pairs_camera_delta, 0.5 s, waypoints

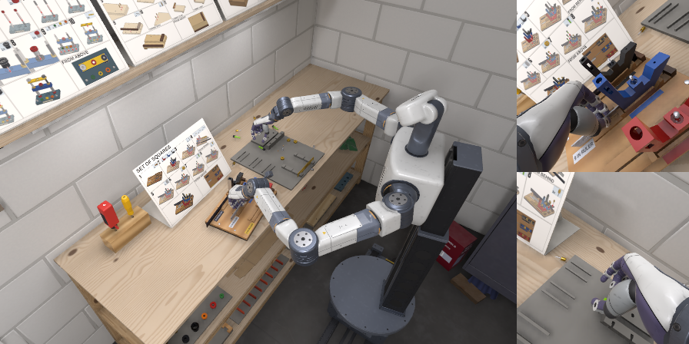R 3 -166 1820, -11 85 51, -89 -31 32, 20, tips 15 22 124, 15 71 125, 6 44 74, -10 40 66, -21 39 59. L -76 135 1589, 0 68 73, 79 45 -41, 0, tips 15 -40 124, 21 -53 126, 4 -51 124, -12 -48 122, -28 -49 110. Base. Camera 1253, -1 -72 -70

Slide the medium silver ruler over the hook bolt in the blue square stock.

R: position x=+0 y=+0 z=+0 thumb thumb_x=+0 thumb_y=-1 thumb_z=+0 index index_x=+0 index_y=+0 index_z=+0 middle middle_x=+0 middle_y=+0 middle_z=+0 ring ring_x=+0 ring_y=+0 ring_z=+0 little little_x=+0 little_y=+0 little_z=+0 | L: position x=+3 y=-4 z=+4 rotation rx=+0.1 ry=+0.1 rz=+0.0 thumb thumb_x=+0 thumb_y=-1 thumb_z=+0 index index_x=+0 index_y=+1 index_z=-1 middle middle_x=+0 middle_y=+0 middle_z=+0 ring ring_x=+0 ring_y=+0 ring_z=+0 little little_x=+0 little_y=+0 little_z=+0
